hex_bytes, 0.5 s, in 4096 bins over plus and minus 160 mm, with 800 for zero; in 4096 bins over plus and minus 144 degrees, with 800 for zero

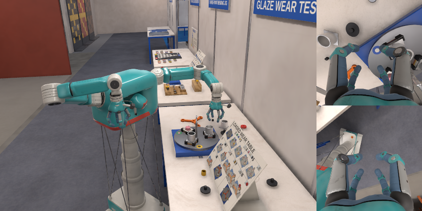R -217 564 1143, 0 100 1, -94 0 -33, 44, tips 0 -29 123, 29 0 123, 0 29 123, -29 0 123. L 350 756 1557, 0 100 0, 24 0 -97, 64, tips 0 39 123, 38 0 123, 0 -38 123, -39 0 123. Base. Camera 897, -2 38 92, 100 4 0

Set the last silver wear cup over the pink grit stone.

800800800800800800A5F800800800800800800800800800800800800CC84009AE8018036C37E7800800800800800800800800800800800800800800800
